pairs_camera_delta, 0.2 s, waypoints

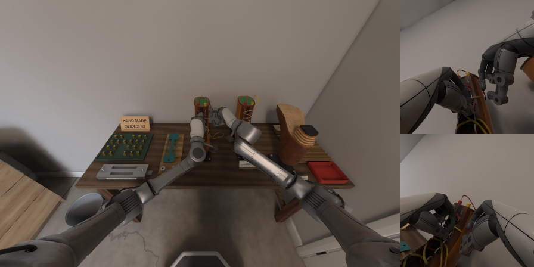R 64 -82 740, -57 8 82, -26 -96 -9, 6, tips 17 35 122, 19 66 124, 7 47 80, -11 44 72. L 15 -82 743, 19 -40 90, 20 91 36, 0, tips 19 -45 123, 20 -57 125, 7 -47 71, -11 -46 63. Base. Head 0 42. Camera 617, 0 -74 -67

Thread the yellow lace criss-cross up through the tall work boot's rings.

R: position x=-10 y=-1 z=+4 rotation rx=+6.9 ry=-11.8 rz=+7.4 grip=-1 thumb thumb_x=+0 thumb_y=+0 thumb_z=+0 index index_x=+0 index_y=+0 index_z=+0 middle middle_x=+0 middle_y=+0 middle_z=+0 ring ring_x=+0 ring_y=+0 ring_z=-1 | L: position x=+1 y=+0 z=+0 thumb thumb_x=+1 thumb_y=-8 thumb_z=-3 index index_x=+2 index_y=+7 index_z=-4 middle middle_x=+0 middle_y=+0 middle_z=+1 ring ring_x=+0 ring_y=+0 ring_z=+0 | base forward=+0 left=+0 turn_left=+0.0
